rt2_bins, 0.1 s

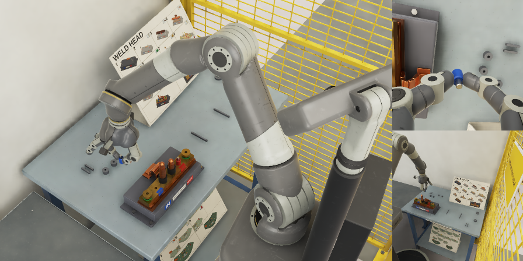R 588 -60 157, 9 -1 -100, 100 -2 9, 9, tips 0 -16 175, 30 98 176, 0 16 177, -30 107 171. Camera -69 748 1446, 29 -59 -75, -89 -45 0

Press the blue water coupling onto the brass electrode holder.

0 110 131 127 128 128 128 255 128 128 128 128 128 128 128 128 128 128 128 128
